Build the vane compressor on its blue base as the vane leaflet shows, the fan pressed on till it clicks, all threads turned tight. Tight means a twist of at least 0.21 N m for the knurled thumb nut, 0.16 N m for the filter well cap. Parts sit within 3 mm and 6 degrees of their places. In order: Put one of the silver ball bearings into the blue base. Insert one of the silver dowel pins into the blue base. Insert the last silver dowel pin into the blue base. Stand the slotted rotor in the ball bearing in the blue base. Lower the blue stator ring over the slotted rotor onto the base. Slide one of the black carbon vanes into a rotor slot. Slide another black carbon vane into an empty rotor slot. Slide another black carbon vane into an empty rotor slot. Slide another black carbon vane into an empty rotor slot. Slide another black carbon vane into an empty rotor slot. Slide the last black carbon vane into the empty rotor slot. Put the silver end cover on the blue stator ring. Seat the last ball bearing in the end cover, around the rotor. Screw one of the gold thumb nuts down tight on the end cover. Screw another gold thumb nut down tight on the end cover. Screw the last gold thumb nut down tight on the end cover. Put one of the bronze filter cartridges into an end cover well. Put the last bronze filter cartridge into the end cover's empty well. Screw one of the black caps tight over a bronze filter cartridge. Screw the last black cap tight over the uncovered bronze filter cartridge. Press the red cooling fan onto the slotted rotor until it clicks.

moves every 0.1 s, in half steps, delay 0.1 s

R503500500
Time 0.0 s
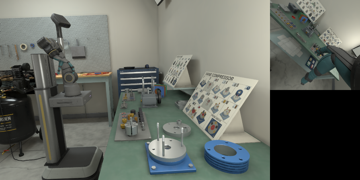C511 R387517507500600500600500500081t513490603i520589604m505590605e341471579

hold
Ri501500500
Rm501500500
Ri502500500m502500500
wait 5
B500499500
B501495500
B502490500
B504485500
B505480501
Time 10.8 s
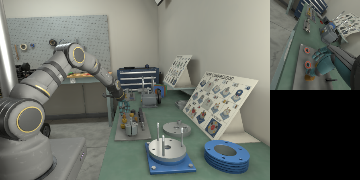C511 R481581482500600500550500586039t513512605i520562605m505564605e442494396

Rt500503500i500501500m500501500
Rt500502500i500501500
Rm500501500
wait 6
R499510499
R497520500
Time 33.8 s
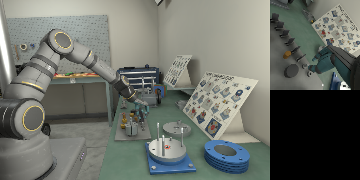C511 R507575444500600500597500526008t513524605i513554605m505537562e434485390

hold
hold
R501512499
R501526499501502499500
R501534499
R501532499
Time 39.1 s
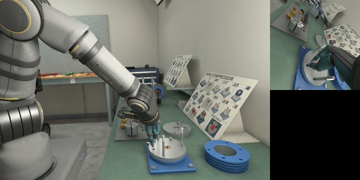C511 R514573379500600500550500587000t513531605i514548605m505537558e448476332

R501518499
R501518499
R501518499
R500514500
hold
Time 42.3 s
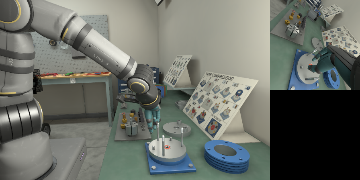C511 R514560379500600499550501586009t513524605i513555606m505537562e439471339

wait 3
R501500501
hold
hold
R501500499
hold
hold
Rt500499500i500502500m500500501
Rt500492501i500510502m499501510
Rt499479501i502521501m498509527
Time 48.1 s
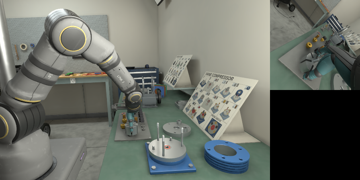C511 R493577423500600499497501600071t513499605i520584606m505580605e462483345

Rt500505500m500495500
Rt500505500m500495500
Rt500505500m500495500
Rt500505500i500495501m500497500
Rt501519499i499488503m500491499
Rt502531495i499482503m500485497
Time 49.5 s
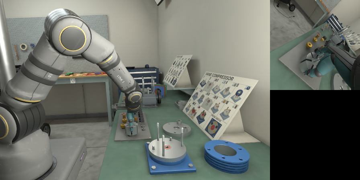C511 R493577423500600499497501600055t513508605i520576607m505575605e462482345

R501406501
R503378500
R514360505
R530366512
R564398528503500500500
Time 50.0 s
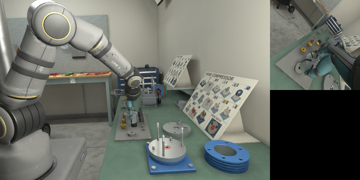C511 R493563423500600499497501600055t513508605i520576607m505575605e452476345

R596438539
R624472538
R634490525500500500500
R627498491
R612500452
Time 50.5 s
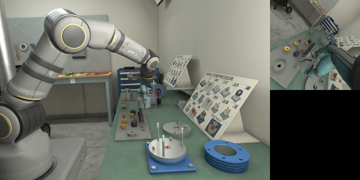C511 R510548430500600500497500600055t513508605i520576607m505575605e462483350

R581498412
R551494383
R521492368500502500500
R502492361
R494494359
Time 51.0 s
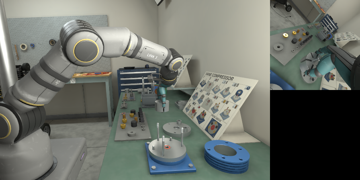C511 R529548414500600500497500600055t513508605i520576607m505575605e468488345

R489496360
R490510372
R490528388
R492556424
R495578459
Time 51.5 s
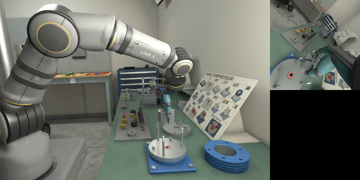C511 R528550386500600500498500600055t513508605i520576607m505575605e461484332

R497586486
R498576496499500499500
R500548500
hold
hold
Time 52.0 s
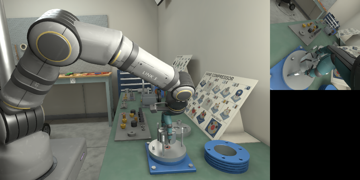C511 R527567381500600499497501600055t513508605i520576607m505575605e464488329

R499494499
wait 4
R497494500
hold
hold
R499492499
hold
hold
R500500497500500503500
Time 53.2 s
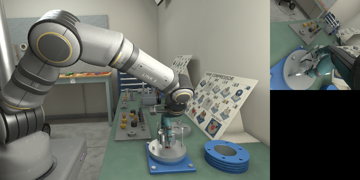C511 R527568381500600499497501600055t513508605i520576607m505575605e464488329

R500504497
R500510497
R500510497
R499512499
R500514500
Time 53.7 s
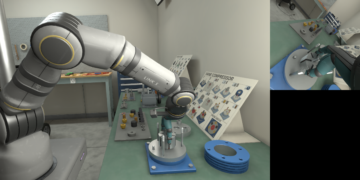C511 R527570381499600499497501600055t513508605i520576607m505575605e466489328

R500510500
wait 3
R499498499t500525495i500491500m500484497
Rt500509499i500497500m500494499
Rt500499500i500501500m500501500
Rt500499500i500502500m500501500
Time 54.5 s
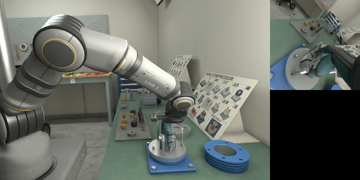C511 R527573381499600499497501600056t513507605i520576607m505576605e467490328

Rt500499500m500502500
Rt500499500i500502500m500502500
Rt500494500i500505500m500505500
Rt500487499i500508499m500508500
Rt500490500i500507499m500505500
Rt500495500i500505499m500501500
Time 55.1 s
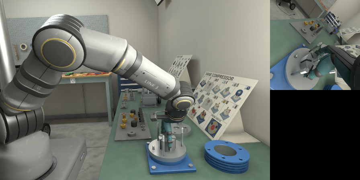C511 R527572381499600499497501600069t513501605i520583606m505582606e467490328

hold
Rt500502500i500501500
Ri500498500
Ri500498500
Ri500496500
Ri500497500
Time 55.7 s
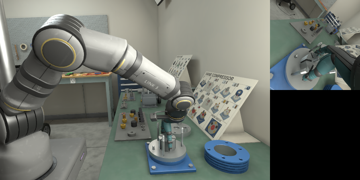C511 R527572381499600499497501600075t513496605i520585605m505583606e467490328

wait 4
R501500499
hold
hold
R500500500
hold
hold
R500470500
R504442498501502501500
R527416487508510500500
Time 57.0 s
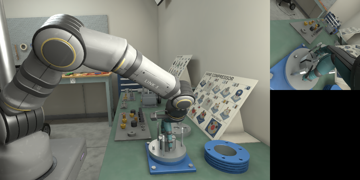C511 R527571381499600499497501600073t513496605i520582605m505583606e466490328

R553414473517520500500t500503500i500497500m500498500
R584436455530530498500t500508500i500492500m500492500
R608464445537538496500t500504500i500499500m501500500
R620488438541544492500t500509501i500496501m500495500
R624498436542546490500t500501500i500498500m500498500
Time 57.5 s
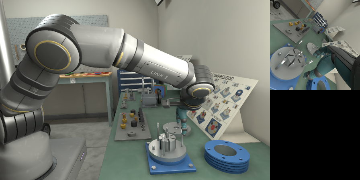C511 R541557375502599515515485598064t513502605i520578605m505579606e466491325

R624504436541546486500t500503500m500496500
R621510436539544485500m500495499
R602536448531538485500t500502500i500497500m500495500
R575564461524530487500t500508500i500495500m500495500
R545580479514518491500t501522498i499488500m500490499
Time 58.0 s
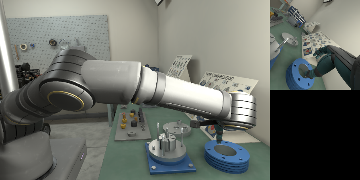C511 R564558364516591537538459583056t513505605i520574605m505573605e473507317

R521578490t500500499i500499500m500499500
R508552497m500502500
R500528500t499489500
R500508500
hold
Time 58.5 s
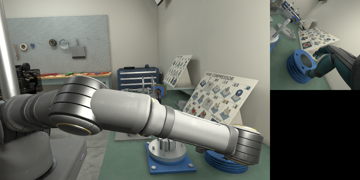C511 R570571361523588541543453577049t513509604i520571606m505571605e477518315

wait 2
R500512500
R499526501500502500500
R499536501
R500536500
R500536500
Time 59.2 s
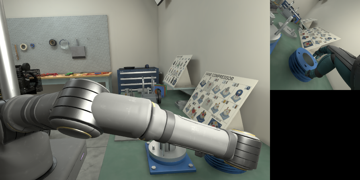C511 R570575362523588541543453577051t512507604i520571606m505572605e477520315

R500534500
R500534500
R500532500
R500522500
R500512500
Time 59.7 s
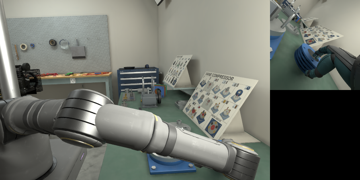C511 R570582362523588541543453577051t512507604i520571606m505572605e478524315

hold
hold
Rt500504500i500498500m500497500
Rt500506500i500496500m500495500
hold
Rt500505500i500496500m500495500
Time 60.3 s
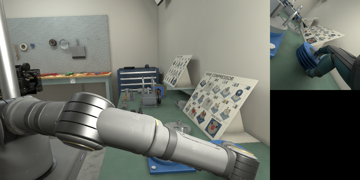C511 R570584362523588541543453577045t513511604i520569606m505569605e478526315

Rt500504500i500495500m500495500
Rt500504500i500495500m500495500
Rt500504500i500495500m501500500
Ri500494500m500501500
Rt500499500i500499500m500499500
Rt501511498i500494499m499492498
Rt502523494i499488497m499487496
Rt503532489i498483495m499484494
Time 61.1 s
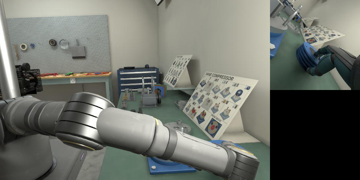C511 R570584362523588541543453577034t513517604i520562606m505564605e478525315

hold
Rt503531489i498483495m500483495
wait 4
R501474499501500499500
R501448499
R503408497501504499500
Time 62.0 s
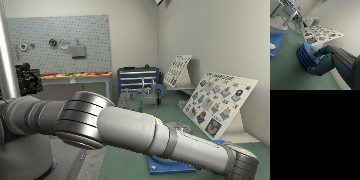C511 R570584362523589540544454577030t512518604i519561605m506562606e478525316

R504380498501508499500
R510356496503516497500
R520356494504526498500
R534368491504544498500
R548388487504562498500
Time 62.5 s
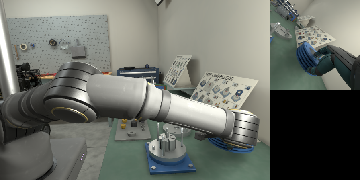C511 R572562361525589537550455574031t512518604i519561605m507562606e474511316

R558420486503576497500
R560450486503582497500
R552476486501584496500t505531488
R536490485501584496500
R515494484500586494500
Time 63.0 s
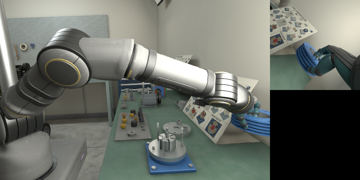C511 R584547358540589521580455541031t512518604i519561605m506562606e470497325

R498492482500586494500e485446635
R481486479500588494500e478456639
R468480475498588493500
R453482474498588496500
R441488475497588497500
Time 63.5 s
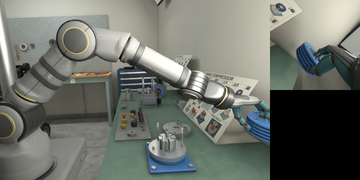C511 R584548354546589495588454488031t513518604i519561605m506562606e467487349

R432492476497588500500
R423494479496586499500
R415492480496586499500
R408492478496586499500
R405492476494586500500
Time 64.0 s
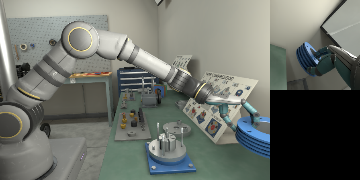C511 R570547349534589470565455439031t513518604i519561605m506561606e466486358

R403492474494586500500
R403494474494586500500
R403494474494586500500e520530525
R403494474496586502500e522530521
R406492474496584502500e522528515
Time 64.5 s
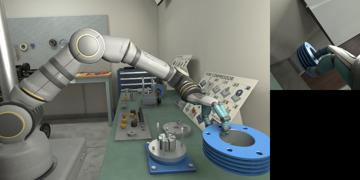C511 R550547343510589456518455413031t513517604i519561605m506561606e468490362

R416492475494576503500
R430492478494564503500
R454494484494542503500
hold
hold
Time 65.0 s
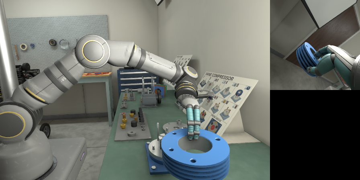C511 R534547339488589457476455414031t514517604i519561605m506561606e471494363

R497494497
Rt502531489i500484496m498485493
hold
R499492499494500503500 B500503500
B500512499
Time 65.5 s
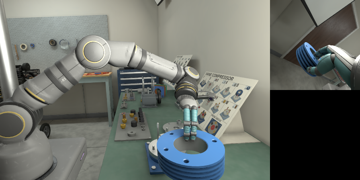C511 R532547339485589457471455416031t513517604i520560605m506561606e471494363

B501526499
B502540498
R499494507494500500500 B502552497
B502560497
B502565497
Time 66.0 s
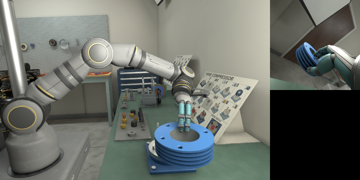C511 R532547352484589456471454416031t513517604i520560606m506561606e471494378

B502566497
B502564496
B502558497
B502549497
B501538498
